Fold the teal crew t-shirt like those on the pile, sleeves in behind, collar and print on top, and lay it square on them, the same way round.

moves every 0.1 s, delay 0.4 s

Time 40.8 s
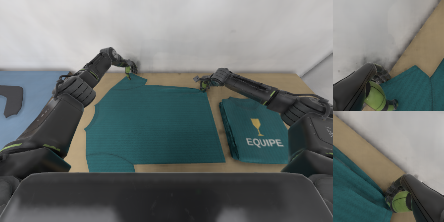C558 R554635370500600500500500600000t515550621i519559626m503557626r488551622l472553609e604572288 L439628402500600500461500408057t515489624i521417625m504417625r487417622l472414609e422569306 E500557

L501503498
hold
L500499498
hold
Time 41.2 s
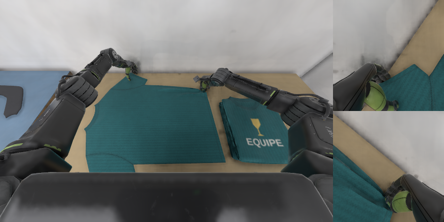C558 R554635370500600500500500600000t515550621i519559626m503557626r488551622l472553609e604572288 L439630402500600500459500409061t515491624i521415625m504415625r487414622l472413609e424570306 E500557

hold
hold
L500499500
L501500501
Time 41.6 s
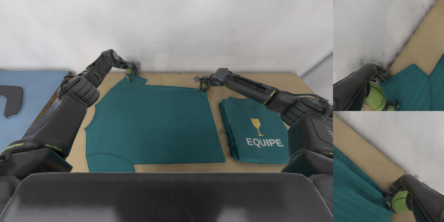C558 R554635370500600500500500600000t515550621i519559626m503557626r488551622l472553609e604572288 L439631402500600500459500409062t515492624i521415625m504415625r487414622l472412609e425570306 E500557

L503501500
L502501498e504499500
Re499498502 Le498501499
L499500497
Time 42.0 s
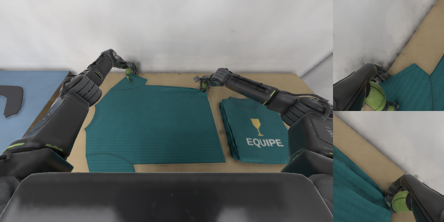C558 R554635370500600500500500600000t515550621i519559626m503557626r488551622l472553609e604572288 L439631402500600500459500409062t515492624i521415625m504415625r487414622l472412609e428569307 E500557

hold
hold
hold
hold
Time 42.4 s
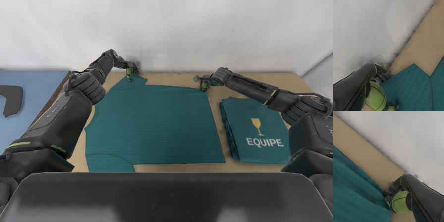C558 R554634370500600500500500600000t515550621i519559626m503557626r488551622l472553609e604571288 L439631403500600500459500409062t515492624i521415625m504415625r487414622l472412609e431568308 E500557

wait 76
L499500497501500500500
L499501496
L499502495
L499502495
hold
